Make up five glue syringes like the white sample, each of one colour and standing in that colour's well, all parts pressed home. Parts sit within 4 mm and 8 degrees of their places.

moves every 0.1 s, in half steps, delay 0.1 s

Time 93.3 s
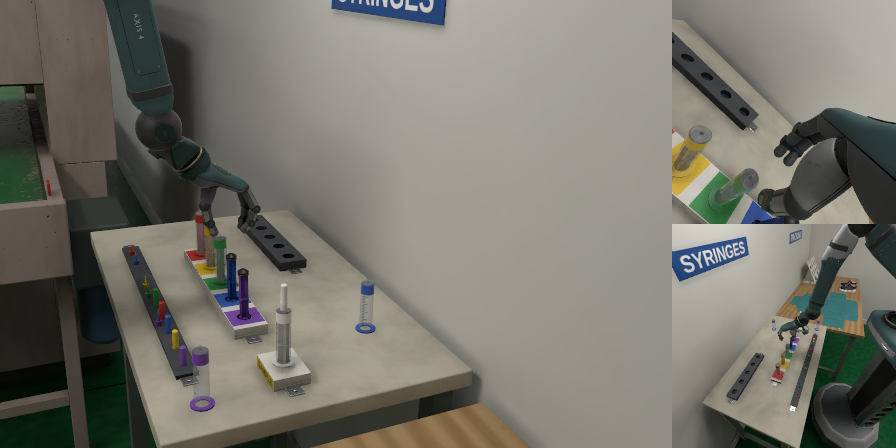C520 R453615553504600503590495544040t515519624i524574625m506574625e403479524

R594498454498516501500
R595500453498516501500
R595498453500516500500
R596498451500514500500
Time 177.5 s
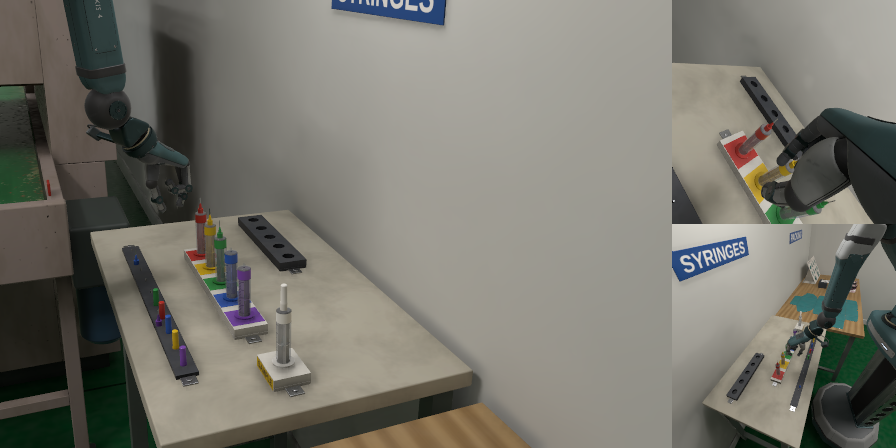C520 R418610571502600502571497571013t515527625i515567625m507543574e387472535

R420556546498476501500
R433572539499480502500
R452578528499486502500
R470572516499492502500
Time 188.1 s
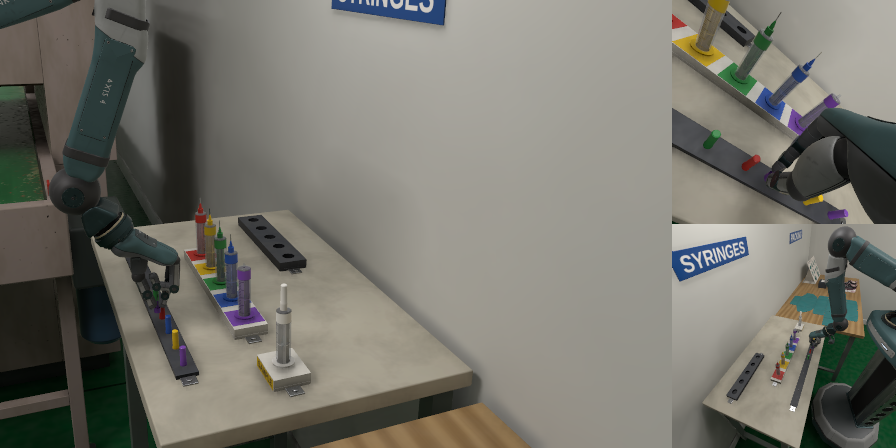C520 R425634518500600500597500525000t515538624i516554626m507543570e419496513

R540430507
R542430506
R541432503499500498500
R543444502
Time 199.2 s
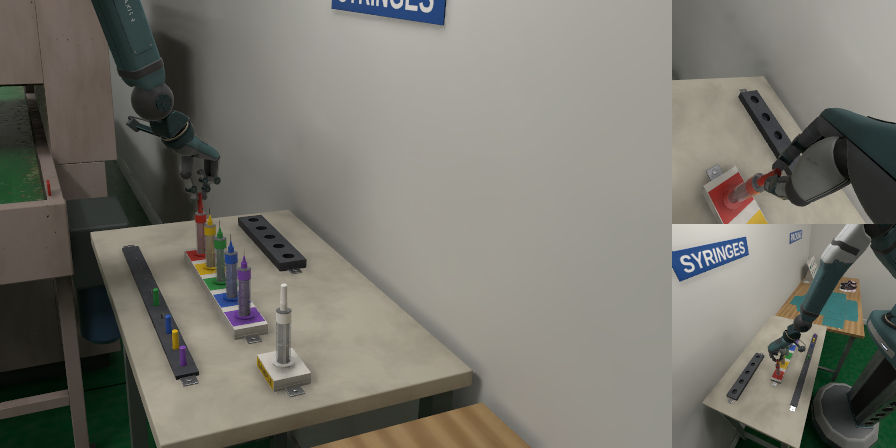C520 R431611591498600500570501572001t515534624i516556626m506544570e389478540

Rt501502500i500498500
Rt500499500i500499500
Rt500498500i500502500
Rt500496500i500504500
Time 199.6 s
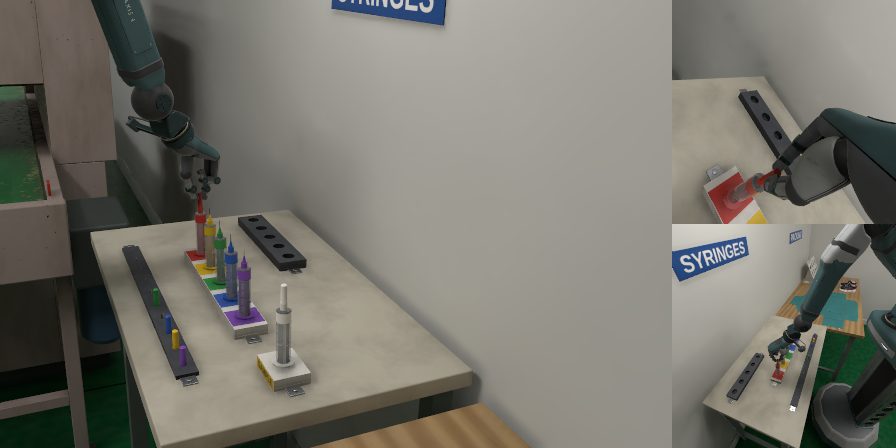C520 R431611591498600500570501572002t515533625i516557626m506544570e389478540

Rt500492500i499511499m500500501
Rt500493500m500500502
Rt500497500i499506500m500499503
Ri499502500m500500502
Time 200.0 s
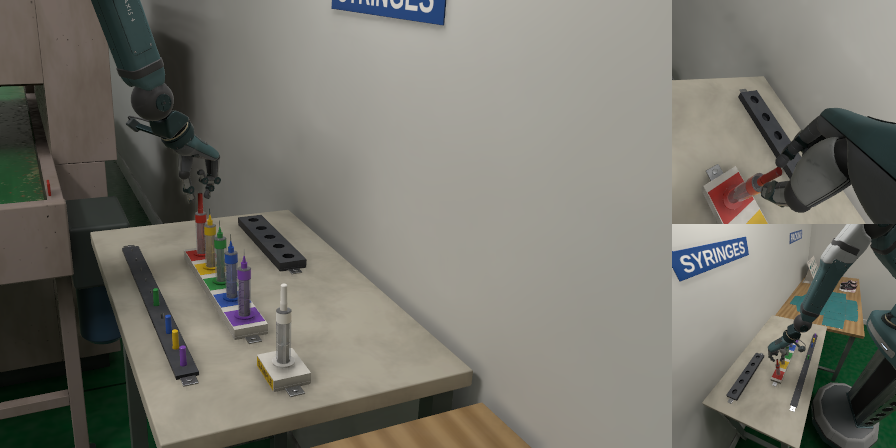C520 R431611591498600500570501572014t515526625i516566625m506544571e389478540

R501490498m500500502
R501472498
R502468480500504500500
R502478449500508500500m500500501
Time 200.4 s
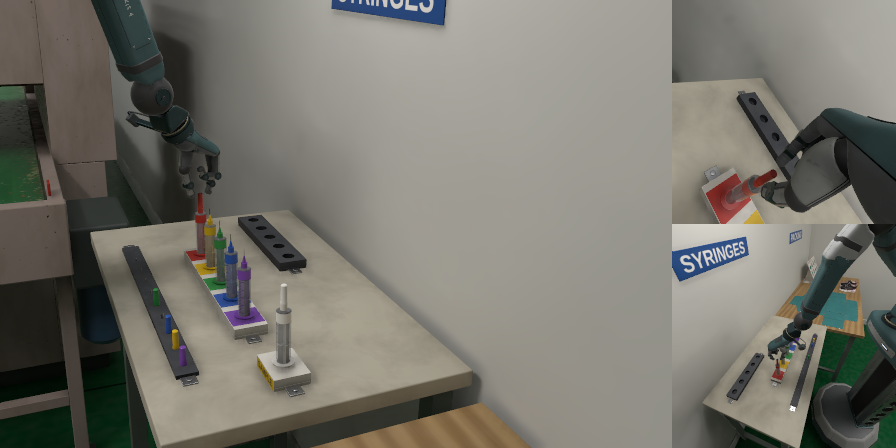C520 R431607591498600500570501571013t515527625i515567625m506544573e388476539

R504490420500514500500
R506498400500518500500
R507500390500520500500
R508502388498520499500
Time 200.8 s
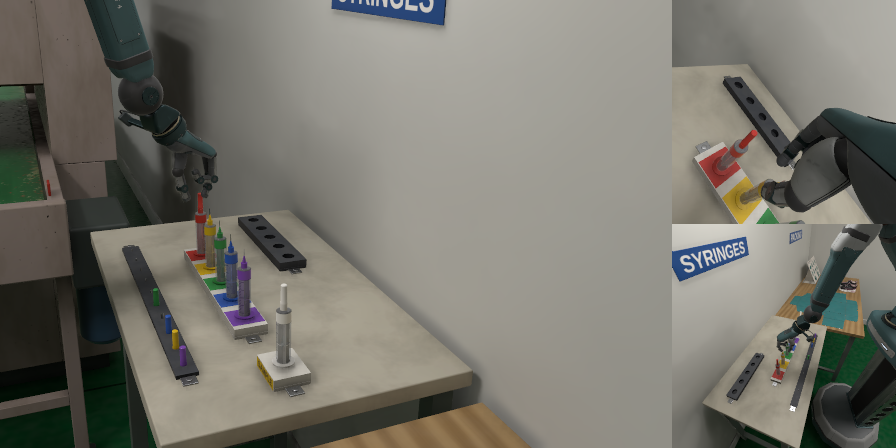C520 R432605573498600501577501563013t515527625i515567625m506544574e388471532

R508504386498522499500
R510506386498524499500
R509508384498526499500
R509512384498528499500
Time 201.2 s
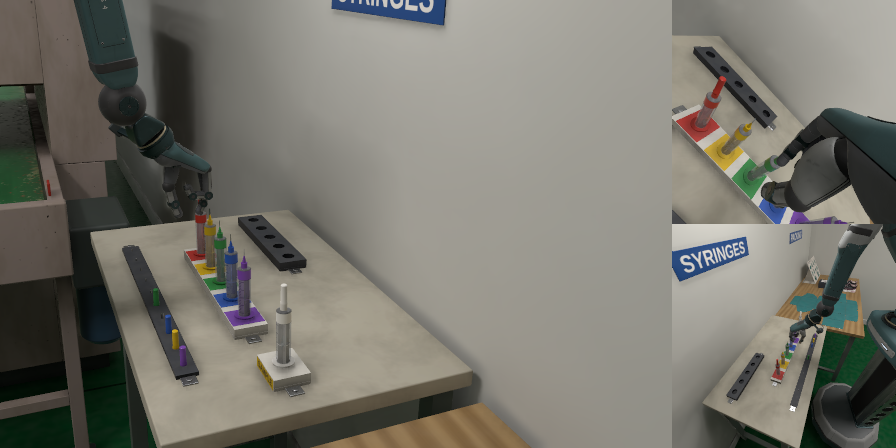C520 R433606550499600501587501550013t515527625i515567625m506544574e391468522

R510514388498528499500
R508518394498528499500
R509522398499528498500
R513526404499526498500
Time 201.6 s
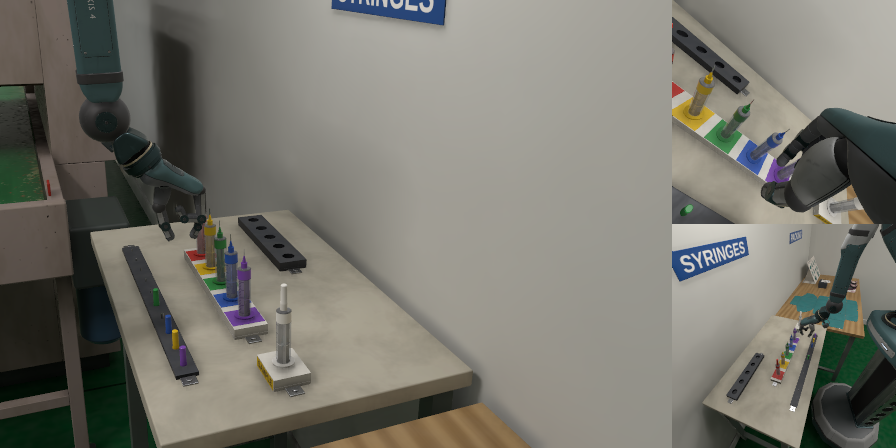C520 R434609528499600501595501531013t515527625i515567625m506544574e397469513

R512530410498524499500
R506536416498524499500
R501542423498522499500
R501548434498520499500
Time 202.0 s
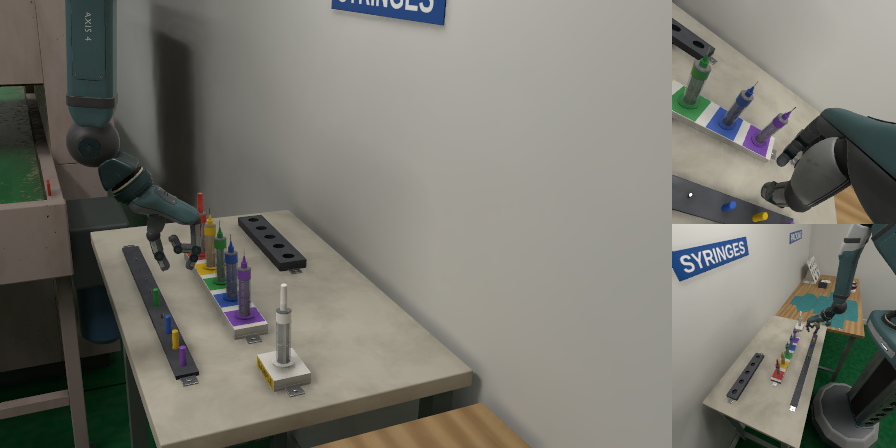C520 R435616511500600501599500514013t515527625i515567625m506544574e405474504

R502558444498516499500
R503568455498512499500
R503566470498508499500
R501552484
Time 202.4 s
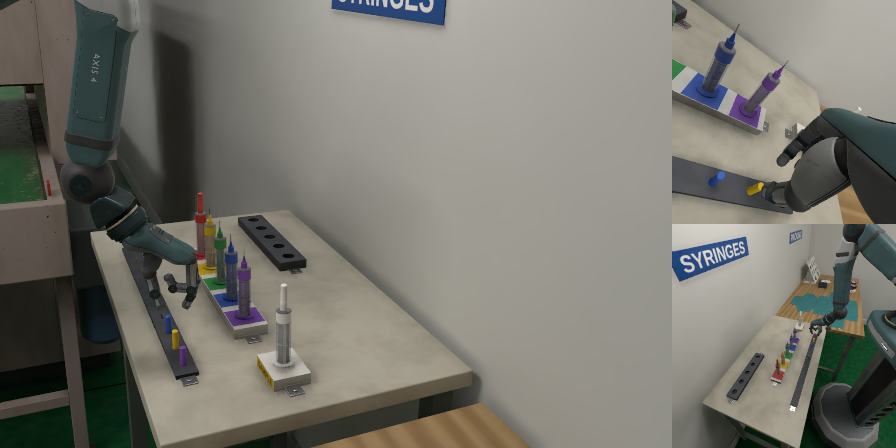C520 R436631500500600500600500503013t515527625i515567625m506544574e419491496

R500532494
hold
hold
hold
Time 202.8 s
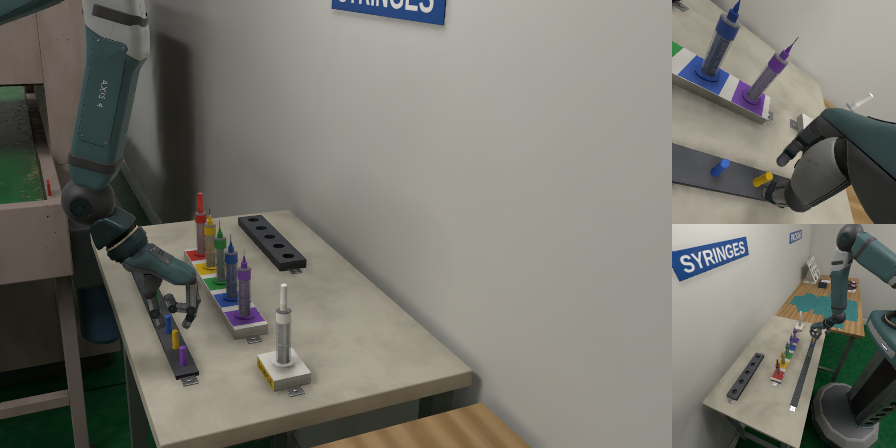C520 R436635499500600500600500502013t515527625i515567625m506544574e421495495

hold
R500514500t500506500i501495500
R498528499500502500500
R498528499t500506500i500494500
R500518500t500505500i500495500
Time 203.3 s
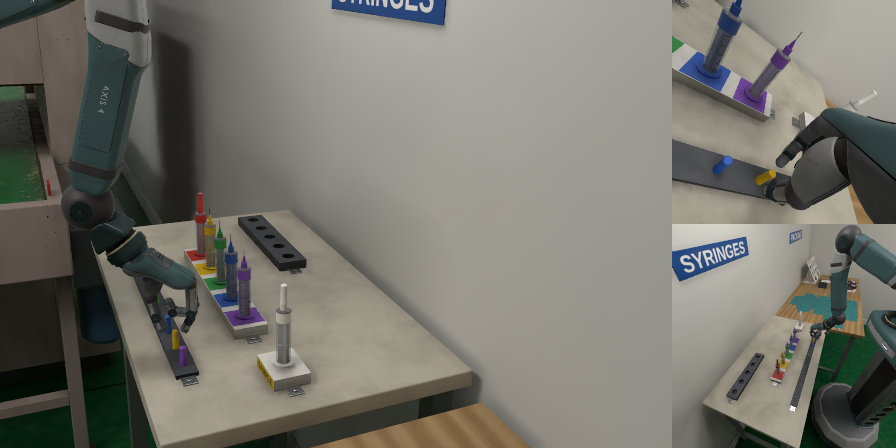C520 R436638499500600500600500502008t515531625i516563626m506544574e423498495

R500508500t500505500i500495500
R500502500500500500500t500505500i501494500
Rt500505500i501494500
Rt500503499i501496499
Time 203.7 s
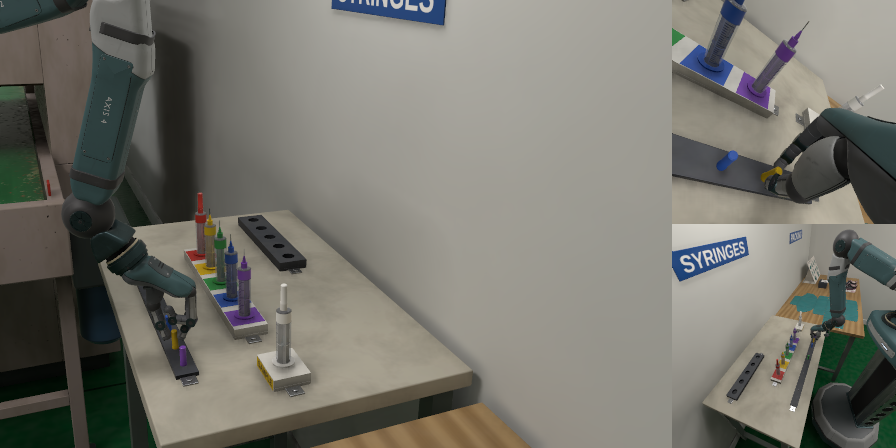C520 R436640499500600500600500502000t515536625i516558626m506544574e424501495

Rt500504498m500500498
Rm500500497
hold
Rt500503499m500500497
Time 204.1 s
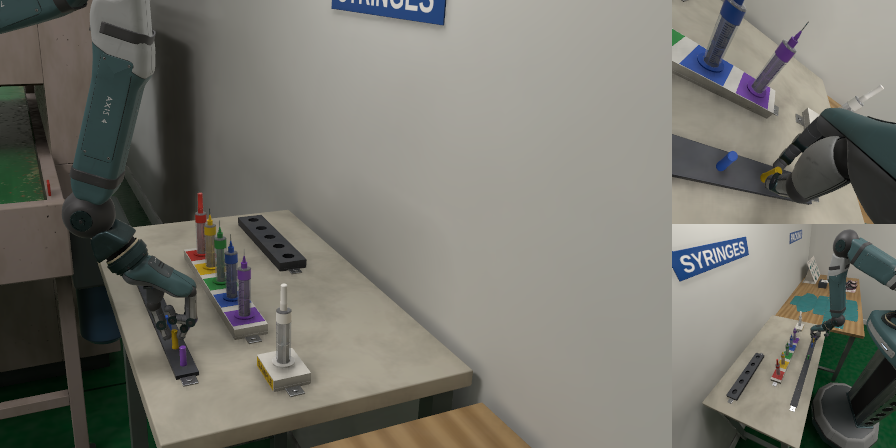C520 R436640499500600500600500502000t515536624i516558626m506544573e424501495

R500496500
R499478502
R499454504
R501428511500496500500
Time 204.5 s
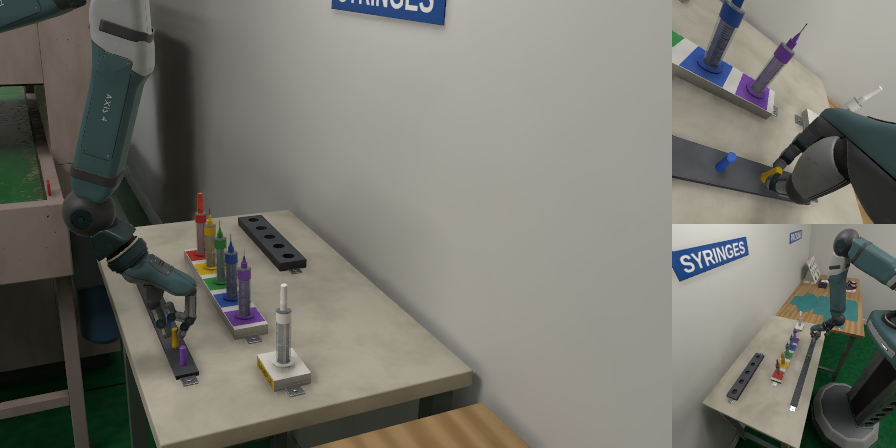C520 R436638499500600500600500502000t515536624i516558626m506544570e423499495

R500414521500492500500
R501418532500490500500
R501430538500488500500
R507442548500486500500
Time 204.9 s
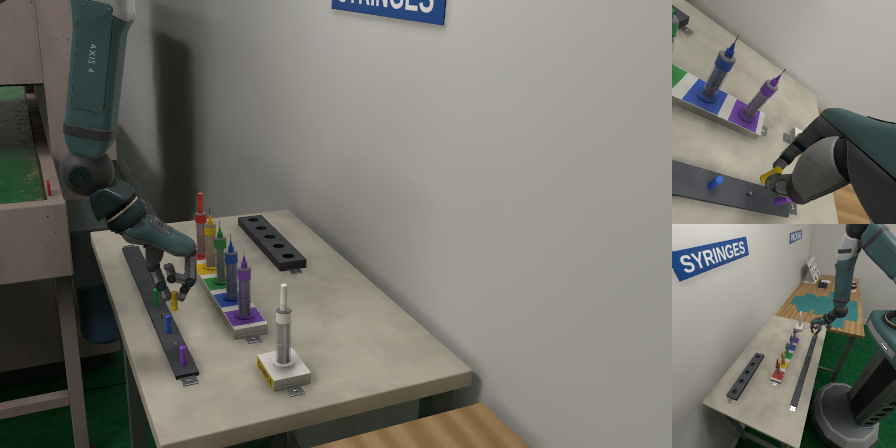C520 R436622503500600500600500506000t515536624i516558626m506544570e413482498

R509448557500484500500
R507452571500480500500
R499456581500476500500
R498464587500476500500
